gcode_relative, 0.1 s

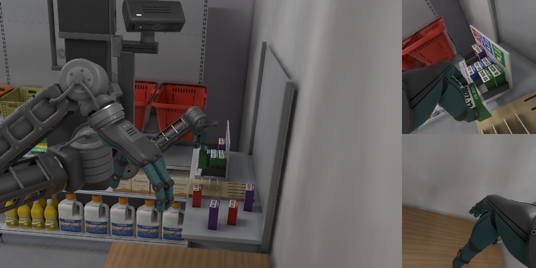R 174 -491 564, 1 0 -100, 87 -49 1, 96, tips 15 -12 123, 21 106 124, 4 106 125, -13 107 122. L 399 540 180, 13 -2 -99, -10 -100 1, 33, tips 15 -13 124, 15 -77 125, 7 -45 62, -10 -44 56. Base. Camera 211 -1143 953, 9 92 -38, 99 -7 7

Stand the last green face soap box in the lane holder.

T2 G91 G1 X5.5 Y22.5 Z-4.2 A0.0 B0.0 C0.0 S17.3
